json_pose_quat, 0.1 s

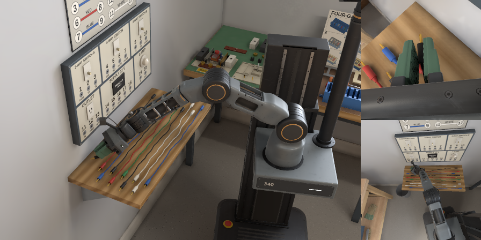R 185 -693 65, 49 -69 -53, -80 -59 3, 11. Base. Camera 1388 -236 1213, -78 -10 -62, -15 99 3
{"arm": {"position": [0.185, -0.693, 0.065], "rotation": [0.231, 0.784, -0.387, 0.428], "gripper": 0.011}, "base": [0.000, 0.000, 0.000]}

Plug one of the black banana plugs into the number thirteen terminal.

{"arm": {"position": [0.186, -0.672, 0.092], "rotation": [0.234, 0.770, -0.450, 0.387], "gripper": 0.000}}
